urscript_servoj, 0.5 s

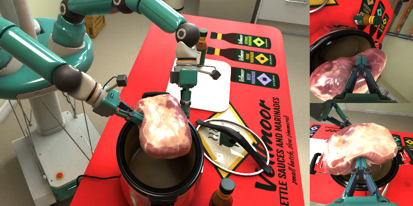R joints -21 59 59 27 27 118, 709 137 305, 47 65 -59, 82 -57 4, 0. L joints 9 54 40 10 55 46, 760 269 302, 54 -34 -77, 71 -31 63, 0. Torso joints 561. Camera 1233 -159 970, -59 40 -70, 53 85 3
servoj([-0.3716, 1.0328, 1.0327, 0.4722, 0.4720, 2.0673]) # right
rq_move(255) # right
servoj([0.1610, 0.9354, 0.6984, 0.1771, 0.9559, 0.7994]) # left
rq_move(255) # left
set_torso([0.561])

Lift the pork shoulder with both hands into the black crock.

servoj([-0.3919, 1.0901, 0.9353, 0.2201, 0.4341, 2.3600]) # right
rq_move(254) # right
servoj([0.1074, 0.9835, 0.6818, 0.1386, 0.8457, 0.7692]) # left
set_torso([0.562])
